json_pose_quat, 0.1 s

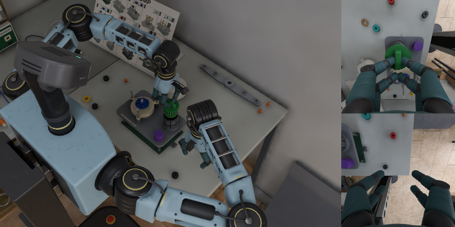R 343 -225 202, 0 0 -100, 0 -100 0, 55, tips 19 -36 131, 19 36 131, -19 35 131, -19 -36 131. L 433 -4 212, 0 0 -100, -100 0 0, 6, tips 19 11 130, 19 -12 131, -19 -6 128, -19 5 128. Base. Camera -145 -567 1230, 43 41 -81, 68 -73 0
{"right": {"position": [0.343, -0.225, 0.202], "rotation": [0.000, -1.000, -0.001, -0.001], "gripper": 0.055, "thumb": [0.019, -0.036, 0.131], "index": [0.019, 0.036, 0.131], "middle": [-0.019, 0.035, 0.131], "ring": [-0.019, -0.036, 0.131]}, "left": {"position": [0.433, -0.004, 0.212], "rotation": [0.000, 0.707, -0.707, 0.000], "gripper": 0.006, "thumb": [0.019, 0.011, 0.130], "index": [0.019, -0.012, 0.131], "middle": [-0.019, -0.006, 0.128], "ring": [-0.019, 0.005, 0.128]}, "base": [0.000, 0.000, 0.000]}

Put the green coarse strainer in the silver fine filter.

{"right": {"position": [0.343, -0.225, 0.203], "gripper": 0.056, "middle": [-0.019, 0.036, 0.131]}, "left": {"position": [0.433, -0.004, 0.209], "rotation": [0.001, 0.707, -0.707, 0.000], "gripper": 0.000, "thumb": [0.019, -0.001, 0.125], "index": [0.019, 0.009, 0.121], "middle": [-0.019, 0.007, 0.121], "ring": [-0.019, -0.007, 0.121]}}
